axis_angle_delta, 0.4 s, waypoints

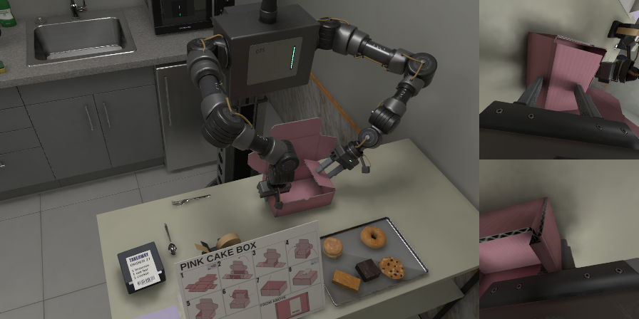R 454 -138 22, -28 2 -96, -9 -100 0, 9. L 479 72 105, -12 -67 -73, -7 -73 68, 62. Base. Camera 1263 -662 1194, -63 31 -71, 39 92 5

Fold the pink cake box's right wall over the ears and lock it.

right position: -0.1 0.0 -0.2; rotation: 0.21 0.97 0.16 0.8; gripper: 0.0
left position: -0.1 -0.7 -1.7; rotation: 1.00 -0.04 -0.02 17.8; gripper: 6.2
base: 0.0 0.0 0.0
